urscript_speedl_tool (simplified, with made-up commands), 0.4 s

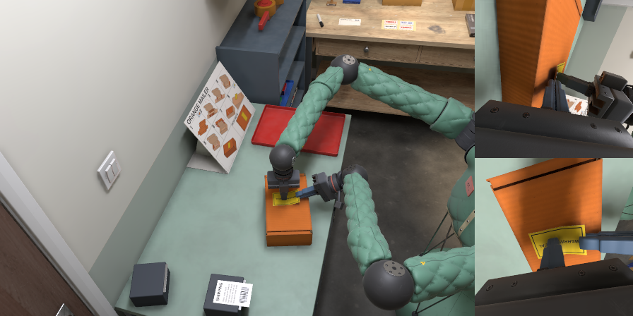R 53 1230 966, 0 100 0, 100 0 -3, 0. L 110 1224 963, -91 42 2, -42 -91 1, 0. Base. Camera 1320, -7 72 69, 100 10 0

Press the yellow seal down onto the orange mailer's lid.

right: speedl(in_tool([-0.001, 0.001, 0.004, 0.00, 0.00, 0.00]), a=5)
right: rq_move(255)
left: speedl(in_tool([0.001, 0.004, -0.013, 0.00, 0.00, 0.00]), a=5)
left: rq_move(227)
set_base([0.000, 0.000, 0.000])
